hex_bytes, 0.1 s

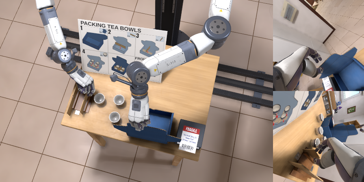R -326 1409 495, -13 85 -51, 97 0 -26, 22, tips 15 28 124, 24 65 125, 6 65 125, -10 40 66, -22 39 59. L -40 1168 290, 26 96 -13, 30 5 95, 21, tips 15 -29 124, 24 -65 125, 6 -65 125, -10 -40 66, -21 -39 60. Base. Camera 1478, -5 94 33, 100 5 0

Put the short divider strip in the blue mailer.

804804814800800800C698008008008008008008008008008008008008008008007CE8647B4864942806C77800800800800800800800800800800800800800800800800800800
